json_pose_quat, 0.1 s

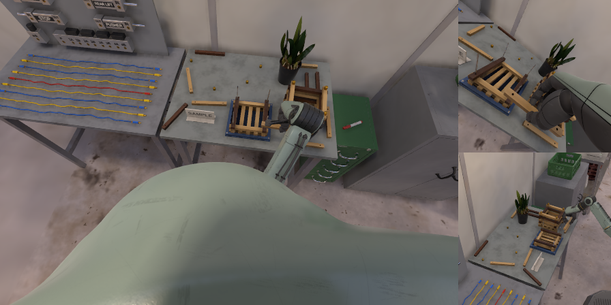R 506 -309 168, 0 0 -100, 95 -32 0, 12, tips 21 43 148, 29 75 148, 4 73 145, -14 48 79. Base. Camera 91 -13 878, 43 -8 -90, -19 -98 0
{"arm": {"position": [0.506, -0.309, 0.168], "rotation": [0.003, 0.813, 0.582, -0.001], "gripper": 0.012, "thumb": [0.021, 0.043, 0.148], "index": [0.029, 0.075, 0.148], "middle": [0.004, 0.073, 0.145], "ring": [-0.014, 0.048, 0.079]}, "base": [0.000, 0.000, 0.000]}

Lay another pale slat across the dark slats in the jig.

{"arm": {"position": [0.530, -0.278, 0.197], "rotation": [-0.008, 0.813, 0.582, -0.005], "gripper": 0.000, "thumb": [0.022, 0.059, 0.143], "index": [0.028, 0.068, 0.145], "middle": [0.005, 0.066, 0.142]}}
